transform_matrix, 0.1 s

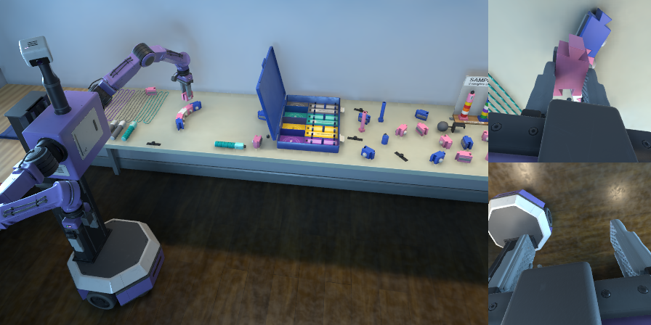R 350 -482 250, 0 0 -100, 0 -100 0, 94. L 329 715 118, -1 -1 -100, 84 -54 0, 34. Base. Camera 1096 -1232 1298, -17 74 -65, 98 18 -5
right matrix: 1.000 0.000 0.000 0.350 0.000 -1.000 0.001 -0.482 0.000 -0.001 -1.000 0.250; gripper: 0.094
left matrix: 0.536 0.844 -0.008 0.329 0.844 -0.536 -0.006 0.715 -0.009 -0.004 -1.000 0.118; gripper: 0.034
base: 0.000 0.000 0.000

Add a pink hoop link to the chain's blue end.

right matrix: 1.000 0.000 0.000 0.350 0.000 -1.000 0.000 -0.482 0.000 0.000 -1.000 0.250
left matrix: 0.856 0.516 0.001 0.392 0.516 -0.856 0.003 0.740 0.003 -0.002 -1.000 0.120; gripper: 0.025
